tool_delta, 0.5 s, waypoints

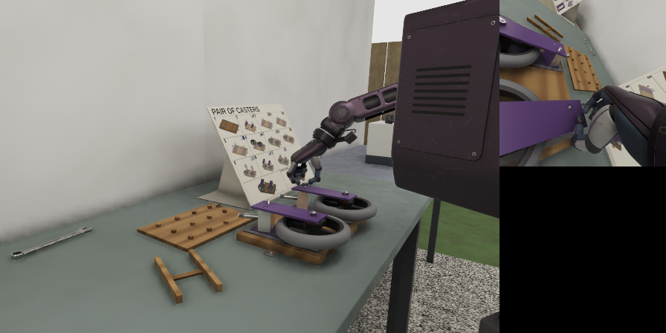R 142 230 861, 0 100 0, -99 1 -15, 11, tips 14 22 91, 15 56 92, 6 37 62, -8 34 55, -18 33 50. Base. Camera 307, 0 21 98, 100 -1 0

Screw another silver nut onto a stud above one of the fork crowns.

R504502501500500393501t500500500i500500500m500500500r500500500l500500500 B500500500
